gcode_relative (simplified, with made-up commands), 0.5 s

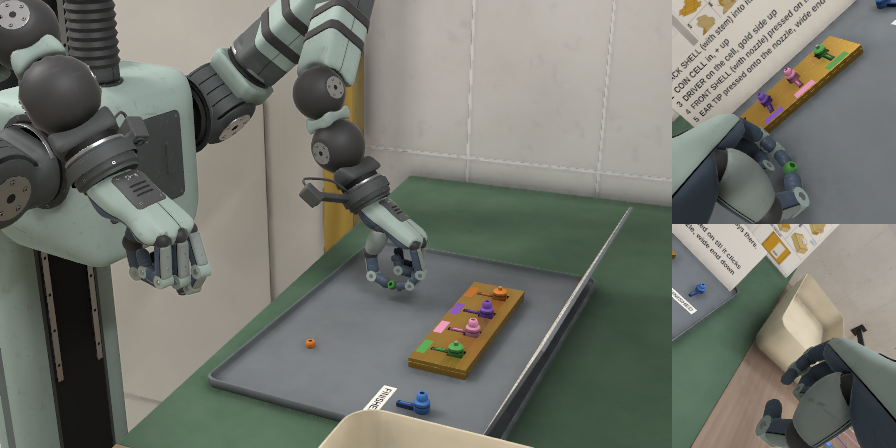R 455 -308 175, 1 1 -100, 100 0 1, 10, tips 14 23 90, 14 56 92, 6 36 62, -8 34 55. L 466 89 21, 3 -18 -98, -99 -16 0, 3, tips 14 -26 90, 15 -47 92, 6 -36 60, -8 -34 54. Base. Camera 1019 -879 549, -52 78 -36, 84 55 -1

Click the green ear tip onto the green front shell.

T1 G91 G1 X0.0 Y0.0 Z0.0 A0.0 B0.0 C0.0 S10.5
T2 G91 G1 X7.1 Y-27.1 Z-5.1 A-19.0 B-2.8 C0.6 S0.4
